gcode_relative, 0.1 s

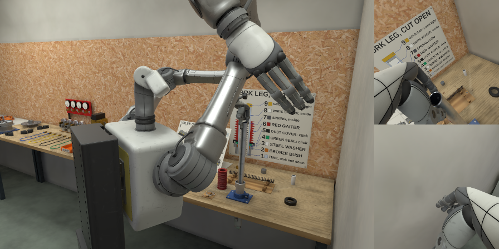R 194 -424 684, 74 -5 -67, -39 -84 -37, 104, tips 9 -10 133, 25 112 135, 7 113 135, -11 113 131. L 645 174 399, 5 -9 -99, -94 -34 -2, 13, tips 15 -30 134, 18 -69 135, 7 -49 67, -11 -47 60. Base. Camera -250 -771 741, 50 83 -26, 86 -51 0

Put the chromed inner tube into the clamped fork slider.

T2 G91 G1 X-0.8 Y1.2 Z-8.9 A0.0 B0.0 C0.0 S0.0
